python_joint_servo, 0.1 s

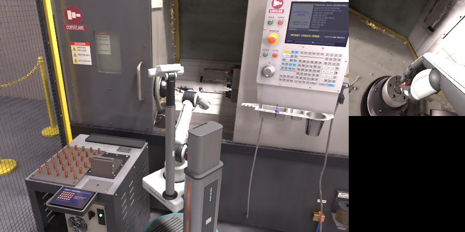R joints 63 35 84 90 76 -53, 622 -532 1147, 85 51 11, 52 -86 -1, 4, tips 21 53 176, 34 78 178, 9 79 178, -14 61 79, -31 60 72. Torso joints 411. Base. Camera -1005 972 1863, 68 -61 -40, -66 -75 1
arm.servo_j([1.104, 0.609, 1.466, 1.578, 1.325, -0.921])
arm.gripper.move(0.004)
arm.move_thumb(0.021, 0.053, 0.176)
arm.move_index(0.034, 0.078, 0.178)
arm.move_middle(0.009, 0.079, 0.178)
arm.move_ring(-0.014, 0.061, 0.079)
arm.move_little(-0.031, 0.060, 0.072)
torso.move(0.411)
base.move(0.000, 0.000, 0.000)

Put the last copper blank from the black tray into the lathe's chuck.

arm.servo_j([1.104, 0.578, 1.445, 1.511, 1.264, -0.871])
arm.gripper.move(0.000)
arm.move_thumb(0.021, 0.065, 0.172)
arm.move_index(0.033, 0.073, 0.175)
arm.move_middle(0.008, 0.072, 0.175)
